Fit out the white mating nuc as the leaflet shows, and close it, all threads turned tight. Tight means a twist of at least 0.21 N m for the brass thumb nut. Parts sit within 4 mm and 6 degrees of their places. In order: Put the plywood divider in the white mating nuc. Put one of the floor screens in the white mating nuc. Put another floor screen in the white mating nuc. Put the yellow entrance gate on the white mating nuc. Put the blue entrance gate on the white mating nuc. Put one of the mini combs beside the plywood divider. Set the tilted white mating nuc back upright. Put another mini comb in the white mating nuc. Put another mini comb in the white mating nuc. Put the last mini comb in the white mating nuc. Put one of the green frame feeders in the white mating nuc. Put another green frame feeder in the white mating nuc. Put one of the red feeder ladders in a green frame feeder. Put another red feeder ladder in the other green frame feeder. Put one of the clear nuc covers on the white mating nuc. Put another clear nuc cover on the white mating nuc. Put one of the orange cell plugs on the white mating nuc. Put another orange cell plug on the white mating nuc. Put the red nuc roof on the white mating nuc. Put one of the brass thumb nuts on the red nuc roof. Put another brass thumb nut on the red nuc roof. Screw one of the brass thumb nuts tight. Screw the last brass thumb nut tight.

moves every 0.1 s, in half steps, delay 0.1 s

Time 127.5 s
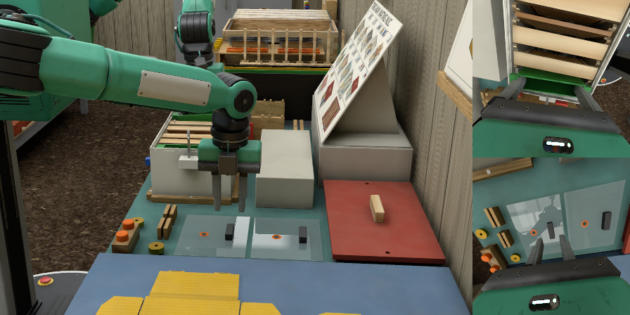C522 R500623503499600501600501493034e425543454 L482613602505600500400505507103e476508680

L497514502500500512500
L499512503
L499508503
L499504503
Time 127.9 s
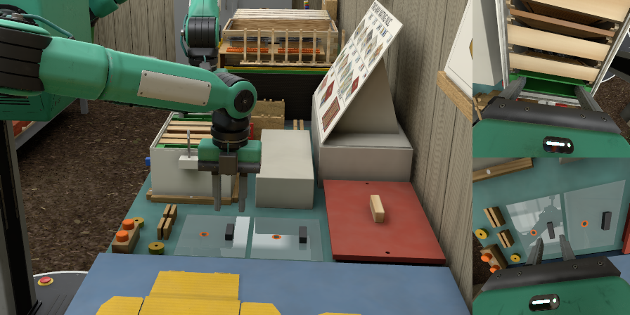C522 R500623503500600501600501493034e425543454 L482616602500600501400500507103e478511681

hold
hold
L498500501500500500490
hold
L498498504500500500497
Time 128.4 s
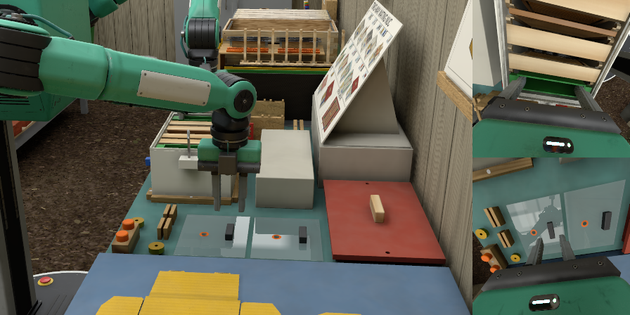C522 R500623503500600501600501493034e425543454 L482616602500600501400500507092e478512681

hold
L498496501
L498484501
L498466501
